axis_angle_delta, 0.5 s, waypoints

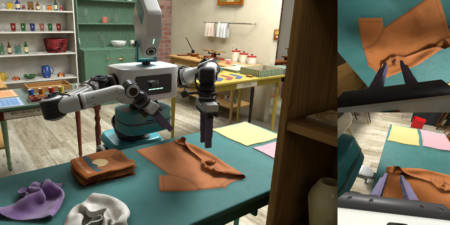R 308 -37 887, 1 67 -74, 100 -1 0, 45. L 561 -25 897, 1 3 -100, -92 39 0, 45. Base. Camera 1393 -784 1350, -78 55 -29, 57 82 2

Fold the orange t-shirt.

right position: 0.1 4.3 -0.6; rotation: -1.00 0.02 -0.01 18.9; gripper: 3.4
left position: 0.3 0.9 -0.7; rotation: -0.31 0.87 -0.38 0.1; gripper: 3.2
base: 0.0 0.0 0.0
